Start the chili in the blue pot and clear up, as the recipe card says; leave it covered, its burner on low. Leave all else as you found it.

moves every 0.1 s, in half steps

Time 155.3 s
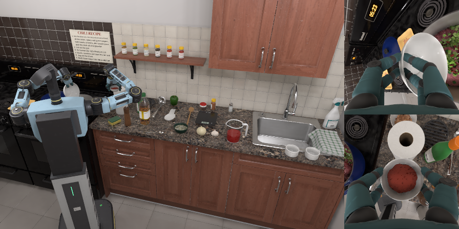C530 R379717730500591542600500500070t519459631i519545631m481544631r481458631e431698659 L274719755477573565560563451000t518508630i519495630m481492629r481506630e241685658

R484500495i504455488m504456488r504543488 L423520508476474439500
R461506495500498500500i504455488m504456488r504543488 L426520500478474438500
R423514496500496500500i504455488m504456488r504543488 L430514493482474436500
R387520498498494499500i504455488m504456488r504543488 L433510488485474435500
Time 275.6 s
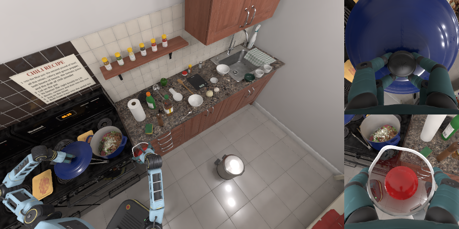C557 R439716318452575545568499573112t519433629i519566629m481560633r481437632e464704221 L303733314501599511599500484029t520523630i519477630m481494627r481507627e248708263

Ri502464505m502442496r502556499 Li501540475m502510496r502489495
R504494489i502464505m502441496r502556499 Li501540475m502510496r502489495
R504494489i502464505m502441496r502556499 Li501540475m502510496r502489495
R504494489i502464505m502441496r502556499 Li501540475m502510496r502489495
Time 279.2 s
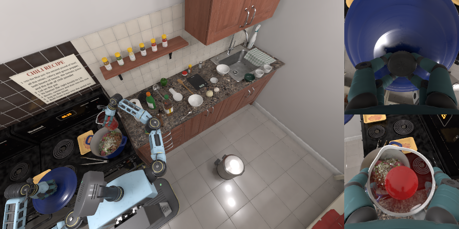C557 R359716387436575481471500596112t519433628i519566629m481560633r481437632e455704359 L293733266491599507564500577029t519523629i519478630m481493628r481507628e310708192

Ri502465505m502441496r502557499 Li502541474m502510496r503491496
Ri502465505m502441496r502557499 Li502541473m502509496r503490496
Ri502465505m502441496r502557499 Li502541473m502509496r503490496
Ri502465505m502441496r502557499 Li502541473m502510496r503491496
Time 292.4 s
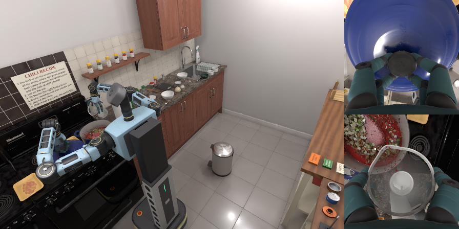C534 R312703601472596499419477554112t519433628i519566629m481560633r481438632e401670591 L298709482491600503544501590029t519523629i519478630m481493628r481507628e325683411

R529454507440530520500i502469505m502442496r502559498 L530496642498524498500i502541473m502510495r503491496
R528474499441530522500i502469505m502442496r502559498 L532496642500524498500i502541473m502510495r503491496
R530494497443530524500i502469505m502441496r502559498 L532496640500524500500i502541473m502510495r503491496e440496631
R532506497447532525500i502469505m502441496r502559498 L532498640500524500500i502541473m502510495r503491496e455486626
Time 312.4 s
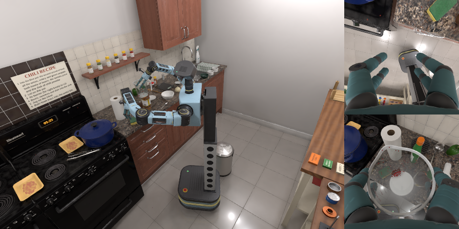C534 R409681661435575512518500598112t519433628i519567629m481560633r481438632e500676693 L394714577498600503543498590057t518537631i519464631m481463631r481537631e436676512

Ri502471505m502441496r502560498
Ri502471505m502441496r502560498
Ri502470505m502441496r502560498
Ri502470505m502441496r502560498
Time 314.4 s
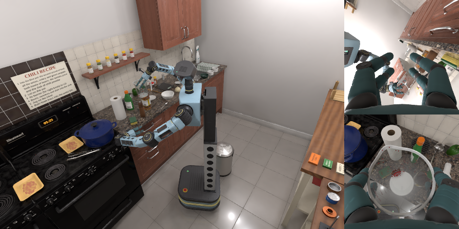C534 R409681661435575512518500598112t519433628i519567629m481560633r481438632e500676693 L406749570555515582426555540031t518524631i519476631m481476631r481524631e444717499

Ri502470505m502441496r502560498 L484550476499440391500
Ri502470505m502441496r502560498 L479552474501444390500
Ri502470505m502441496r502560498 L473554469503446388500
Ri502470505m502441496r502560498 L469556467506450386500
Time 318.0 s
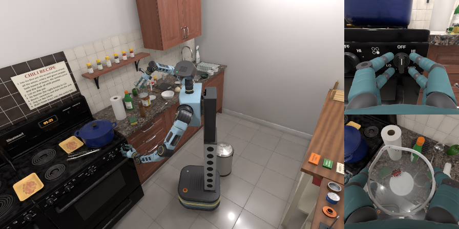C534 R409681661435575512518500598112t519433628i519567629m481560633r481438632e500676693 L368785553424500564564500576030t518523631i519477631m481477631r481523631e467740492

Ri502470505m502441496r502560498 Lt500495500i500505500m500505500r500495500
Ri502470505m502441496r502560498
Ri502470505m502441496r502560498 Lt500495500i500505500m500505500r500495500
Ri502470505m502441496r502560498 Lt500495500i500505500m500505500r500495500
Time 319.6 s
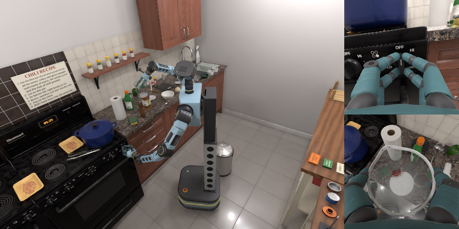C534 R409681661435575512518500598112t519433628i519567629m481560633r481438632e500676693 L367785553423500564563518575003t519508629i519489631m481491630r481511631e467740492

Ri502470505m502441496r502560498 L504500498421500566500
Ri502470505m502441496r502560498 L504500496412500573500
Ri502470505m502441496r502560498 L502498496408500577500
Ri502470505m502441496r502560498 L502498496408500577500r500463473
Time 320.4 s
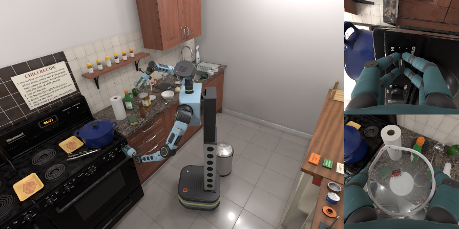C534 R409681661435575512518500598112t519433628i519567629m481560633r481438632e500676693 L368785554423501564501600501003t519508629i519489631m481491630r481511631e471744496

Ri502470505m502441496r502560498 L501494494410500577500
Ri502470505m502441496r502560498 L501494494410500577500
Ri502470505m502441496r502560498 L501492494408500577500
Ri502470505m502441496r502560498 L501492494408500577500
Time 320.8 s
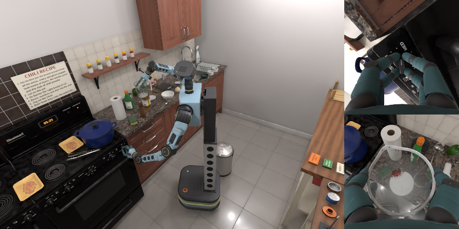C534 R409681661435575512518500598112t519433628i519567629m481560633r481438632e500676693 L368786554423501564460577451003t519508629i519489631m481491630r481511631e473746498

Ri502470505m502441496r502560498 L503490494408500577500
Ri502470505m502441496r502560498 L502490496410500577500
Ri502470505m502441496r502560498 L502490496410500577500
Ri502470505m502441496r502560498 L502488496410500577500
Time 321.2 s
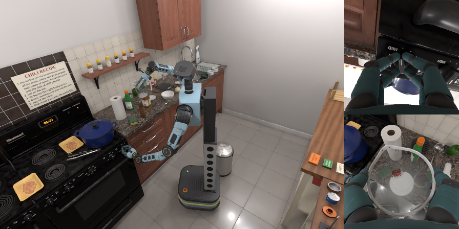C534 R408681661435575512518500598112t519433628i519567629m481560633r481438632e500676693 L367786553423501564437518424003t519508629i519489631m481491630r481511631e475747500

Ri502470505m502441496r502560498 L504488496408502577500
Ri502470505m502441496r502560498 L504488498408500577500
Ri502470505m502441496r502560498 L504488498410500579500t499479488m501534476
Ri502470505m502441496r502560498 L506488499410500579500
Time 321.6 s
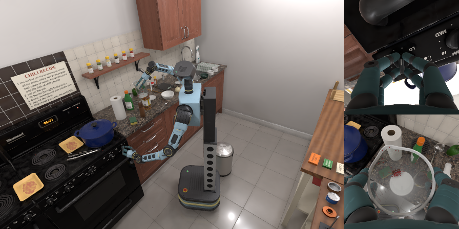C534 R408681661435575512518500598112t519433628i519567629m481560633r481438632e500676693 L367786553423501564445450434003t519508630i519489631m481491630r481511631e476748503

Ri502470505m502441496r502560498 L506488501414502574500
Ri502470505m502441496r502560498 L506490501427500561500
Ri502470505m502441496r502560498 L506490501449500543500
Ri502470505m502441496r502560498 L508490501476500522500
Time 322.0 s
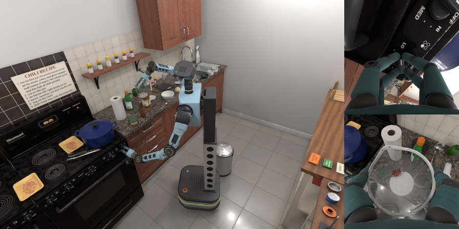C534 R409681661435575512518500598112t519433628i519567629m481560633r481438632e500676693 L367786553423501564468413462003t519508630i519489631m481491630r481511631e477749506

Ri502470505m502441496r502560498 L508490501495500508500t499487493i501524486m501522487r501475486
Ri502470505m502441496r502560498 Lt500498499i500504498m500504498r500495498
Ri502470505m502441496r502560498 Lt500502500i500498500m500498500r500502500
Ri502470505m502441496r502560498 Lt500504500i500497500m500497500r500504500
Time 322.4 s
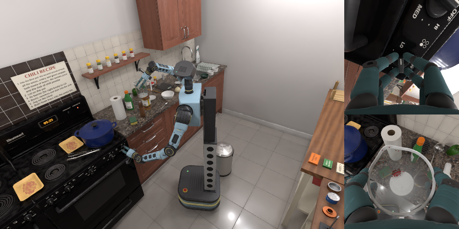C534 R409681661435575512518500598112t519433628i519567629m481560633r481438632e500676693 L367785553423500564469413462008t519510630i519486631m481488631r481513631e477749506

Ri502470505m502441496r502560498 Lt500508500i500494500m500493500r500508500
Ri502470505m502441496r502561498 Lt500509501i500494500m500492500r500508500
Ri502470505m502441496r502561498 L500498500500500498500r500505500
Ri502470505m502441496r502560498 Lm500497500
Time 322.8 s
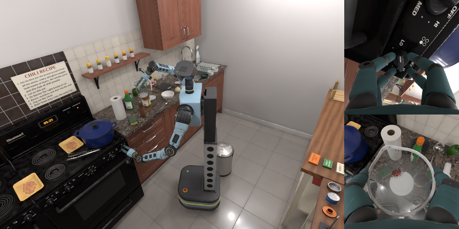C534 R409681661435575512518500598112t519433628i519567629m481560633r481438632e500676693 L368785553423500564469413462023t519519631i519480631m481480631r481520631e477749506

Ri502470505m502441496r502560498 L505498494t499509501i500491500m500491500r500509500
Ri502470505m502441496r502561498 L520498484i500492500r500508500
Ri502470505m502441496r502561498 L537498470
Ri502470505m502441496r502561498 L561498450t500503500
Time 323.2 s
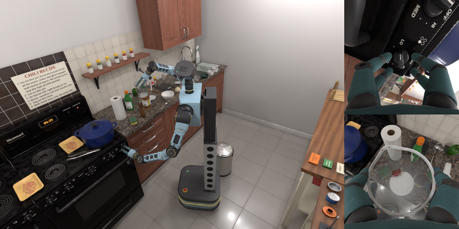C534 R409681661435575512518500598112t519433628i519567629m481560633r481438632e500676693 L371785550423501564468413462038t518527631i519472631m481473631r481527631e480750503

Ri502470505m502441496r502561498 L572498441
Ri502470505m502441496r502561498 L566498444
Ri502470505m502441496r502561498 L548498459
Rt498520505i502470505m502441496r502561498 L526498479
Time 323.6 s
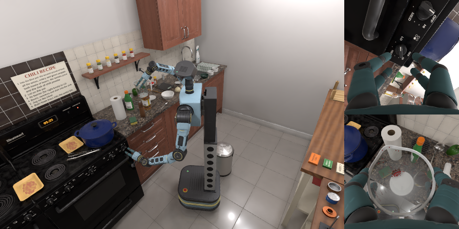C534 R409681661435575512518500598112t519433628i519567629m481560633r481438632e500676693 L381785542423501564468413462040t518528631i519472631m481472631r481528631e491751495

Ri502470505m502441496r502561498 L511500491
Ri502470505m502441496r502560498
Ri502470505m502441496r502560498
Ri502470505m502441496r502560498
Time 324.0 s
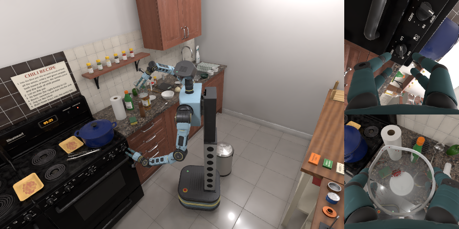C534 R409681661435575512518500598112t519433628i519567629m481560633r481438632e500676693 L382785541423500564468413462040t518528631i519472631m481472631r481528631e493751495

Ri502470505m502441496r502560498
Ri502470505m502441496r502560498
Ri502470505m502441496r502560498
Ri502470505m502441496r502560498 L500498500
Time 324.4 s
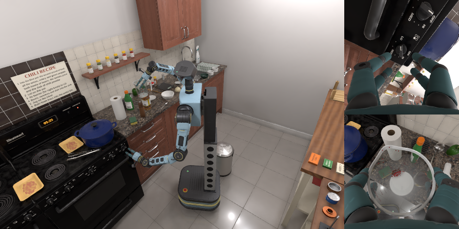C534 R409681661435575512518500598112t519433628i519567629m481560633r481438632e500676693 L382785541423500564468413462040t518528631i519472631m481472631r481528631e493751495

Ri502470505m502441496r502560498
Ri502470505m502441496r502560498
Ri502470505m502441496r502560498
Ri502470505m502441496r502561498
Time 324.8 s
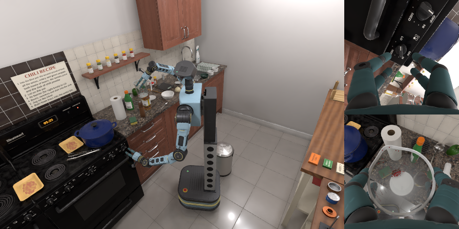C534 R409681661435575512518500598112t519433628i519567629m481560633r481438632e500676693 L382785541423500564468413462040t518528631i519472631m481472631r481528631e492751495

Ri502470505m502441496r502561498
Ri502470505m502441496r502560498
Ri502470505m502441496r502560498
Ri502470505m502441496r502560498
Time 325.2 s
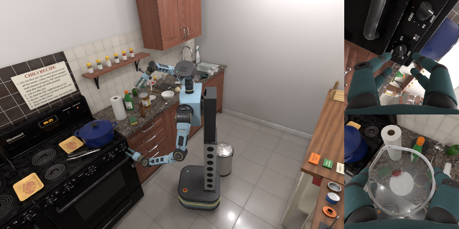C534 R409681661435575512518500598112t519433628i519567629m481560633r481438632e500676693 L382785541423500564468413462040t518528631i519472631m481472631r481528631e492751495

Ri502470505m502441496r502561498
Ri502470505m502441496r502561498
Ri502470505m502441496r502561498
Ri502470505m502441496r502560498
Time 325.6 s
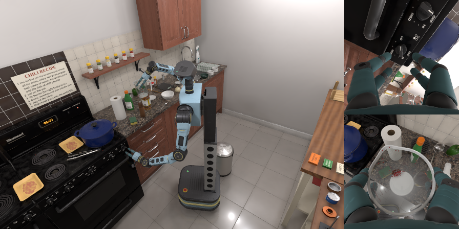C534 R409681661435575512518500598112t519433628i519567629m481560633r481438632e500676693 L382785541423500564468413462040t518528631i519472631m481472631r481528631e492751495

Ri502470505m502441496r502560498
Ri502470505m502441496r502560498
Ri502470505m502441496r502561498
Ri502470505m502441496r502561498
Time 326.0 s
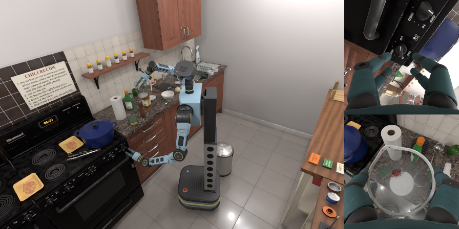C534 R409681661435575512518500598112t519433628i519567629m481560633r481438632e500676693 L382785541423500564468413462040t518528631i519472631m481472631r481528631e492751495

Ri502470505m502441496r502561498
Ri502470505m502441496r502560498
Ri502470505m502441496r502560498
Ri502470505m502441496r502561498
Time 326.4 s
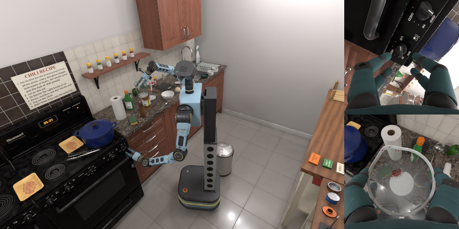C534 R409681661435575512518500598112t519433628i519567629m481560633r481438632e500676693 L382785541423500564468413462040t518528631i519472631m481472631r481528631e492751495

Ri502470505m502441496r502561498
Ri502470505m502441496r502561498
Ri502470505m502441496r502561498
Ri502470505m502441496r502561498
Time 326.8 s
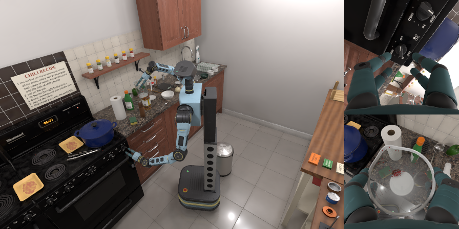C534 R409681661435575512518500598112t519433628i519567629m481560633r481438632e500676693 L382785541423500564468413462040t518528631i519472631m481472631r481528631e492751495

Ri502470505m502441496r502560498
Ri502470505m502441496r502560498
Ri502470505m502441496r502561498
Ri502470505m502441496r502561498
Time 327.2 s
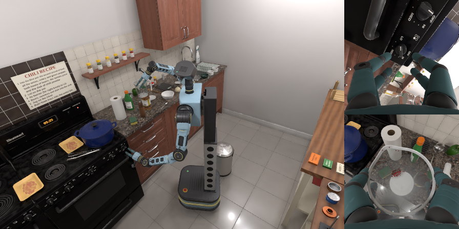C534 R409681661435575512518500598112t519433628i519567629m481560633r481438632e500676693 L382785541423500564468413462040t518528631i519472631m481472631r481528631e492751495

Ri502470505m502441496r502561498
R508496503500502500500i502470505m502441496r502561498 L502496496496502502500t500494500i500506500m500505500r500495500
R519490512500506500500i502470505m502441496r502561498 L503488492488506503500
R539482528500512500500i502470505m502441496r502561498 L501474486474510503500t500494500m500505500
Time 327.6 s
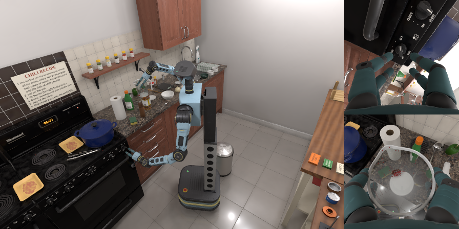C534 R410680662435575513520500598112t519433628i519567629m481560633r481438632e500676693 L382784541424502565468411466031t518523631i519476631m481476631r481524631e492751493

R562472546500520500500i502470505m502441496r502561497 L504460478457516506500t500495500i500505500m500505500r500496500
R580466560500526500500i502470505m502441496r502561497 L505450474445518508500i500504500m500505500r500496500
R590462567500528500500i502470505m502441496r502560498 L507444473439522510500t500494498i500509497m500508498r500492498
R584464563500526500500i502470505m502441496r502560498 L505442474437522510500t500499500i500502500m500502500r500498500
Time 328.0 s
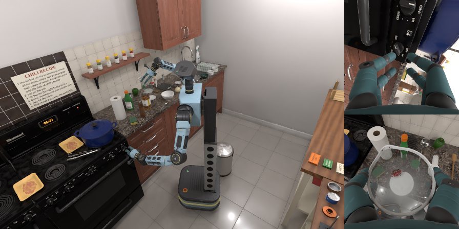C534 R423675672437575522533501594112t519433628i519567629m481560633r481438632e509676696 L382776537431521569471404500018t518518631i519483630m481482630r481518630e490743477

R567472551500522498500i502470505m502441496r502560498 L504444476437524508500
R545482535500516498500i502470505m502441496r502561498 L504444476437524508500
R524490519i502470505m502441496r502561498 L505446472437524508500
Ri502470505m502441496r502561498 L507446469437522510500
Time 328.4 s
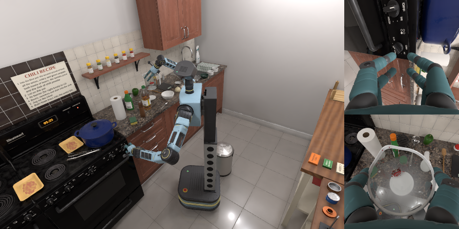C534 R430672678439575527541501591112t519433628i519567629m481560633r481438632e515677697 L383767534439543566478410539021t518519631i519481631m481481631r481519631e478719459

Ri502470505m502441496r502561497 L508446465437522510500
Ri502470505m502441496r502561497 L507444469437520510500
Ri502470505m502441496r502560498 L505444472435520507500
Ri502470505m502441496r502560498 L503444474435520507500
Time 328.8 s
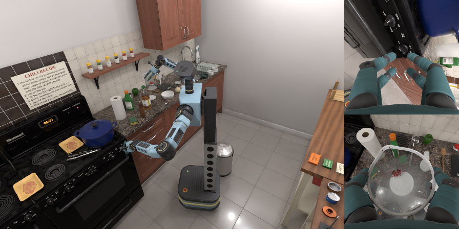C534 R431672678440575527542500591112t519433628i519567629m481560633r481438632e515677697 L384759528443563553490430571021t518519631i519481631m481481631r481519631e474702454

Ri502470505m502441496r502560498 L502444476435522507500
Ri502470505m502441496r502561498 L504444476435522509500
Ri502470505m502441496r502561498 L506444477437522510500
Ri502470505m502441496r502561498 L506444477437522510500
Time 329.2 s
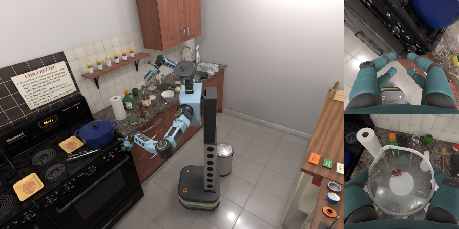C534 R431672678440575527542500591112t519433628i519567629m481560633r481438632e515677697 L385750523445576533503462592021t518519631i519481631m481481631r481519631e472698453

Ri501470505m502441496r502561497 L506446477437522508500
Ri501470505m502441496r502561497 L506450481441520506500
Ri501470505m502441496r502560498 L506460484451516505500
Ri501470505m502441496r502560498 L503472490465512505500
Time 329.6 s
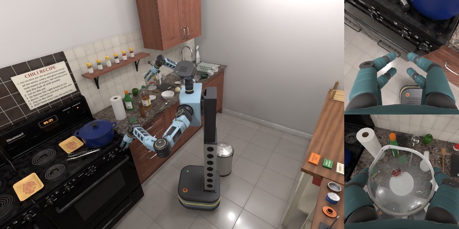C534 R431672679440575527542500591112t519433628i519567629m481560633r481438632e515677697 L385742519444582513515494599021t518519631i519481631m481481631r481519631e469697455

Ri501470505m502441496r502561498
Ri501470505m502441496r502561498 L502494498
Ri501470505m502441496r502561497
Ri501470505m502441496r502561497
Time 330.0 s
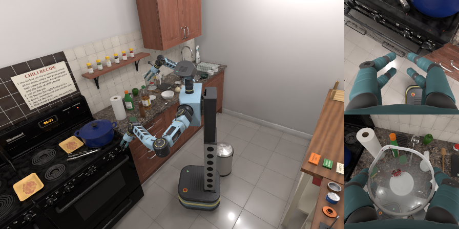C534 R431672678440575527542500591112t519433628i519567629m481560633r481438632e515677697 L385741519444582510517500599021t518519631i519481631m481481631r481519631e468697456

Ri501470505m502441496r502560498
Ri501470505m502441496r502560498
Ri501470505m502441496r502561498
R500498500i501470505m502441496r502561498
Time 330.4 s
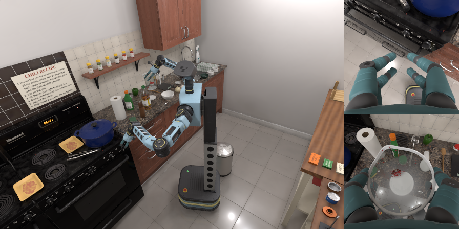C534 R431672679440575527542500591112t519433628i519567629m481560633r481438632e515677697 L385741519444582510517500599021t518519631i519481631m481481631r481519631e468697456

Ri501470505m502441496r502561497
Ri501470505m502441496r502561497
Ri501470505m502441496r502560498
Ri501470505m502441496r502560498
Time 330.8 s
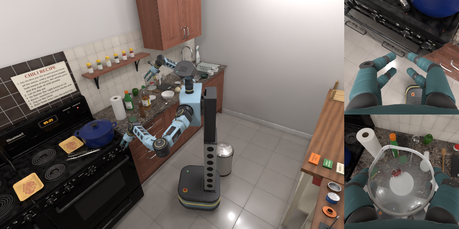C534 R430672679440575527542500591112t519433628i519567629m481560633r481438632e515677697 L385741519444582510517500599021t518519631i519481631m481481631r481519631e468697456

Ri501470505m502441496r502561498
Ri501470505m502441496r502561498
Ri501470505m502441496r502561497
Ri501470505m502441496r502561497 B498500496
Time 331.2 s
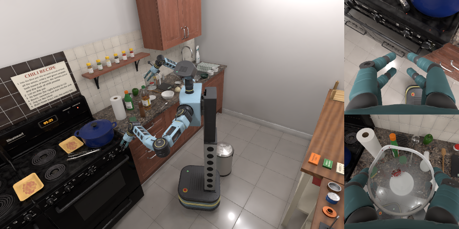C534 R430672679440575527542500591112t519433628i519567629m481560633r481438632e515677697 L385741519444582510517500599021t518519631i519481631m481481631r481519631e468697456

Rt499519505i501470505m502441496r502561497 B495499490
Ri501470505m502441496r502560498 B491499483
Ri501470505m501441496r502560498 B487499477
R508498501i501470505m501441496r502561498 B483499470
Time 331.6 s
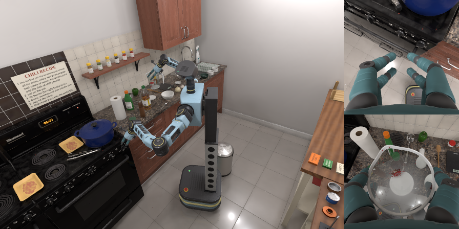C534 R440672684441575530546500589112t519433628i519567629m481560633r481438632e524677697 L387741526444582513522499597021t518519631i519481631m481481631r481519631e466697458

Ri501470505m501441496r502561498 B479498464
Ri501470505m501441496r502561497 B476498458
Ri501470505m501441496r502561497 B473498452
Ri501470505m501441496r502561498 B470498446
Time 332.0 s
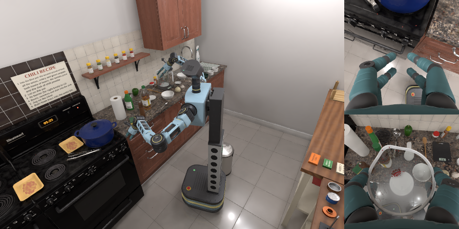C534 R466672693446575538557500582112t519433628i519567629m481560633r481438632e548677696 L393741543447582520534499594021t518519631i519481631m481481631r481519631e463697465

Ri501470505m502441496r502561498 B466498440
Ri501470505m502441496r502561497 B463498435
Ri501470505m502441496r502561497 B461499431
Ri501470505m502441496r502561497 B459499427
